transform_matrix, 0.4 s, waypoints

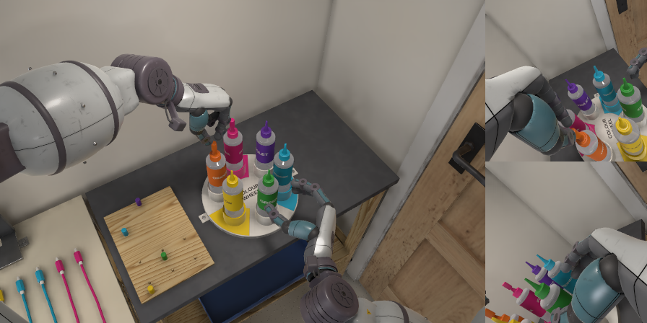R 579 46 962, 83 51 -20, 52 -85 0, 63, tips 21 16 153, 34 99 154, 9 99 154. L 720 183 1050, -2 -1 -100, -50 87 0, 0, tips 22 -45 153, 24 -70 155, 9 -55 93. Base. Camera 129 215 1757, 58 -10 -81, -18 -98 -1
right matrix: 0.175 0.525 0.833 0.579 0.102 -0.851 0.515 0.046 0.979 -0.005 -0.203 0.962; gripper: 0.063; thumb: 0.021 0.016 0.153; index: 0.034 0.099 0.154; middle: 0.009 0.099 0.154
left matrix: -0.868 -0.497 -0.017 0.720 -0.497 0.868 -0.011 0.183 0.021 -0.001 -1.000 1.050; gripper: 0.000; thumb: 0.022 -0.045 0.153; index: 0.024 -0.070 0.155; middle: 0.009 -0.055 0.093
base: 0.000 0.000 0.000

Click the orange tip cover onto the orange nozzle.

right matrix: 0.175 0.525 0.833 0.579 0.102 -0.851 0.515 0.045 0.979 -0.005 -0.203 0.962; middle: 0.009 0.100 0.154
left matrix: -0.868 -0.497 -0.017 0.720 -0.497 0.868 -0.011 0.183 0.020 -0.001 -1.000 1.048; thumb: 0.022 -0.051 0.153; index: 0.025 -0.066 0.155
